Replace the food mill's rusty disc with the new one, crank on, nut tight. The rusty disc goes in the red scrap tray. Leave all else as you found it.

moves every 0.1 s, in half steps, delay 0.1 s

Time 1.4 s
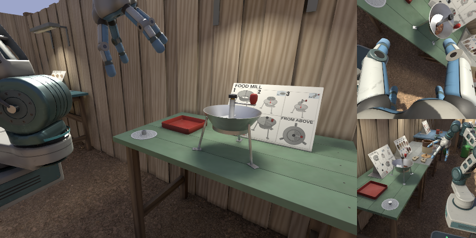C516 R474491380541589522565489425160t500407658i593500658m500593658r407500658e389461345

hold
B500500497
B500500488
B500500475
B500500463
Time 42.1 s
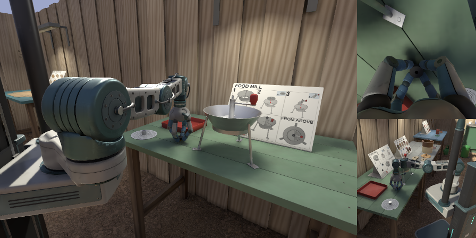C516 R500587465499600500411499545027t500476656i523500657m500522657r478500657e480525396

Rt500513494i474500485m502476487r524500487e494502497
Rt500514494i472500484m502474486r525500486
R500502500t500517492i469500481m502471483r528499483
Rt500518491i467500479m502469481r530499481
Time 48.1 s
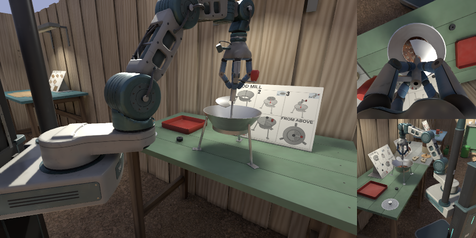C516 R556518437499600500521500598014t500484657i516500656m500517657r483500657e499464394

R494450499500522498500t500523486i468500478m500466476r534500476e479488519
R499426496503530496500t500524485i467500476m500465474r535500474e497500510
R504422488505536495500
R508432483509536493500
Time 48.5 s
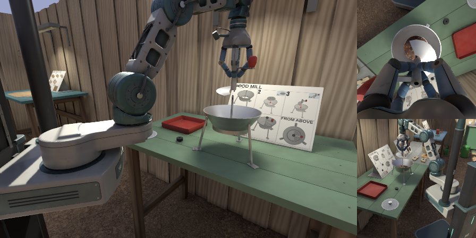C516 R555508437501600501535499594014t500484656i516500656m500517657r483500657e495461399

R514450474511536491500i466500476
R519464464511536491500
R524480457511534491500
R528492453511534491500
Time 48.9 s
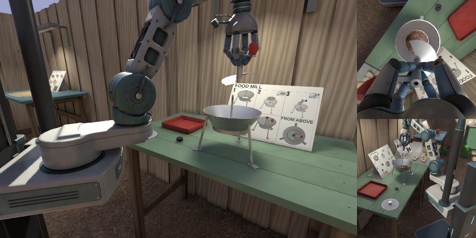C516 R559496431509599508561488578014t500484656i516500656m500517656r483500657e494460396

R529504451511534491500
R529514447511536491500
R532522444511536491500
R532528442511536491500
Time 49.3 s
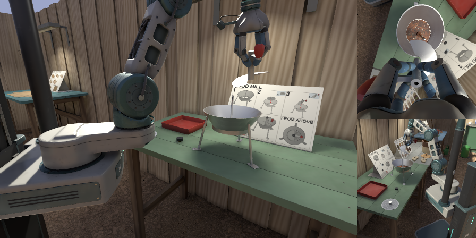C516 R565497422517598514576478561014t500484656i516500656m500517656r483500657e494459389

R530536443511536491500e545546464
R527540445511536491500e538558459
R527544445511536491500e524568455
R527546447511536491500e514572457
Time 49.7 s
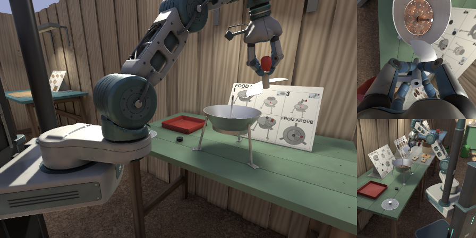C516 R573505408529594517588467534014t500484656i516500656m500517656r483500657e503468381

R525548449513534492500e509580461
R524550453513534492500e503584464
R521542462511526493500
R513526477509516495500
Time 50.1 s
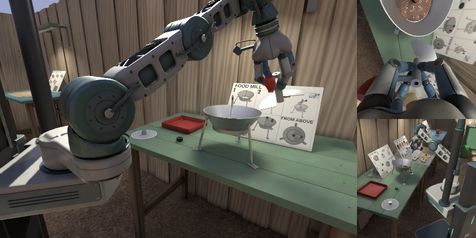C516 R579516398539590516591459507014t500484656i516500656m500517656r483500657e505485373

R508518487506512497500m499464473r536500473
R508518485504512497500e494530485
R513516477504512497500
R511516479504510497500
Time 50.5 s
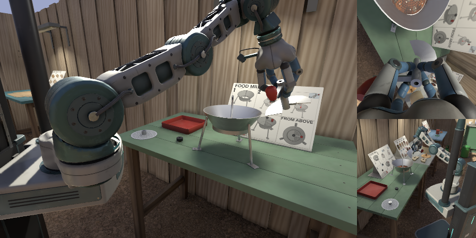C516 R582520394544589516590456496014t500484656i516500656m500517656r483500657e505494370

R510524485506512497500e444536436
R508532485511516493500
R503536480513518494500e431532414
R505544480517520492500
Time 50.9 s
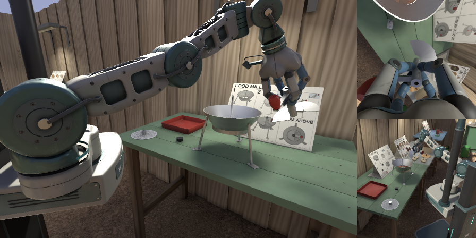C516 R585526390548587515588454485014t500484656i516500656m500517656r483500657e498499359

R513552477519524490500
R518564470523526491500
R518568468525528491500e469544462
R516570472525530491500e463534471
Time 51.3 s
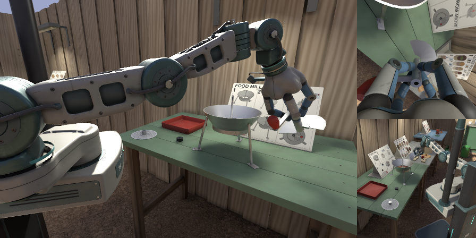C516 R587536385554582516581453466014t500484656i516500656m500517656r483500657e489508350

R515572476525528491500e461524475
R513574476527528491500e468520480
R513574476527526491500
R511576481527526491500
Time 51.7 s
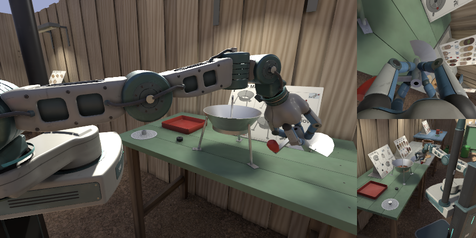C516 R591554379564575518566458438014t500484656i516500656m500517656r483500657e483514344

R508580485529526492500
R506578489529522492500
R503574490523518495500
R501564496515512496500e492494499
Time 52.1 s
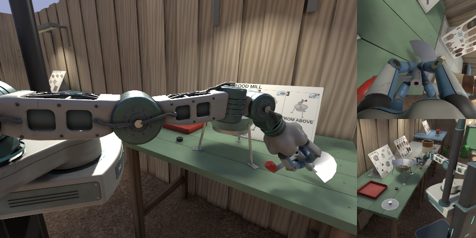C516 R593570376571567521552470420014t500484656i516500656m500517656r483500657e478524342

R500544500508506497500e498476500
R498522500e504488501
Re502498498
R498502498
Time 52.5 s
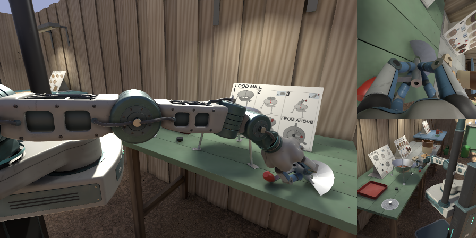C516 R593579376573565522548474416014t500484656i516500656m500517656r483500657e478524342

hold
hold
hold
hold
Re504480501
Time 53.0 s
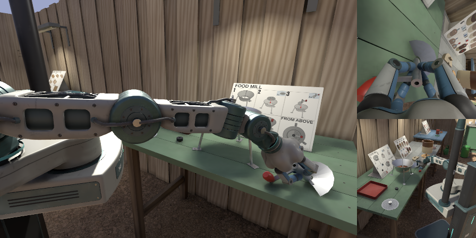C516 R593579376573565522548474417014t500484656i516500656m500517656r483500657e477524342

Re510458501
hold
hold
R500500500
